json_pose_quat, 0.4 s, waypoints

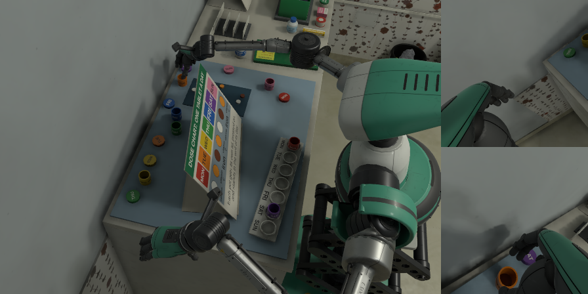R 757 -382 79, 26 16 -95, 53 -85 0, 50, tips 15 14 125, 23 79 126, 6 79 125, -10 40 66, -21 38 59. L 532 380 212, 0 0 -100, -100 0 0, 96, tips 15 12 123, 21 -106 124, 4 -106 125, -13 -107 122, -28 -104 102. Base. Camera 335 755 1172, 13 -59 -79, -97 -25 2
{"right": {"position": [0.757, -0.382, 0.079], "rotation": [0.044, -0.950, -0.270, -0.150], "gripper": 0.050, "thumb": [0.015, 0.014, 0.125], "index": [0.023, 0.079, 0.126], "middle": [0.006, 0.079, 0.125], "ring": [-0.010, 0.040, 0.066], "little": [-0.021, 0.038, 0.059]}, "left": {"position": [0.532, 0.380, 0.212], "rotation": [0.001, 0.707, -0.707, -0.001], "gripper": 0.096, "thumb": [0.015, 0.012, 0.123], "index": [0.021, -0.106, 0.124], "middle": [0.004, -0.106, 0.125], "ring": [-0.013, -0.107, 0.122], "little": [-0.028, -0.104, 0.102]}, "base": [0.000, 0.000, 0.000]}

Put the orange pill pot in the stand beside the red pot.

{"right": {"position": [0.755, -0.382, 0.041], "rotation": [0.046, -0.950, -0.269, -0.154], "gripper": 0.042, "thumb": [0.015, 0.020, 0.125], "index": [0.023, 0.073, 0.126], "middle": [0.006, 0.074, 0.125], "ring": [-0.010, 0.040, 0.065], "little": [-0.021, 0.039, 0.059]}}
